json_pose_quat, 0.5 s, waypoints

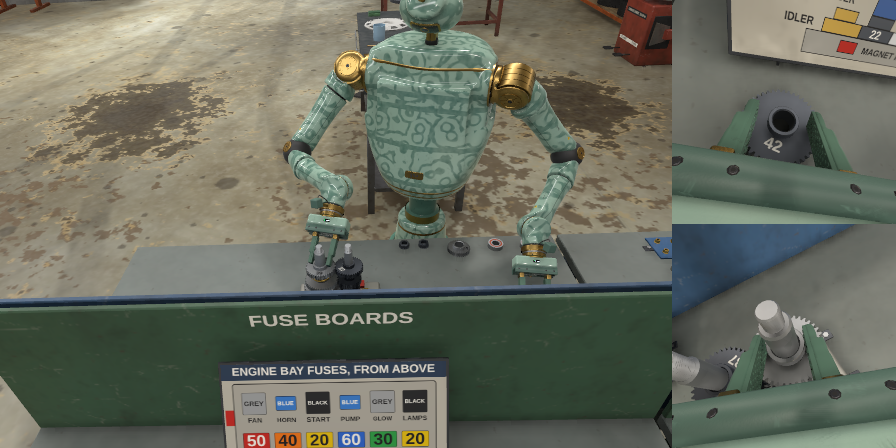R 566 -133 173, 82 9 -57, 10 -100 -2, 39. L 368 416 30, 80 20 -57, 26 -97 2, 52. Base. Camera 1419 330 1018, -72 -35 -60, -40 92 -5
{"right": {"position": [0.566, -0.133, 0.173], "rotation": [0.032, -0.886, -0.038, -0.462], "gripper": 0.039}, "left": {"position": [0.368, 0.416, 0.030], "rotation": [0.049, -0.878, -0.119, -0.461], "gripper": 0.052}, "base": [0.000, 0.000, 0.000]}

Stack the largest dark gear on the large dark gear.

{"right": {"position": [0.566, -0.133, 0.171], "gripper": 0.060}, "left": {"gripper": 0.000}, "base": [0.000, 0.000, -0.001]}
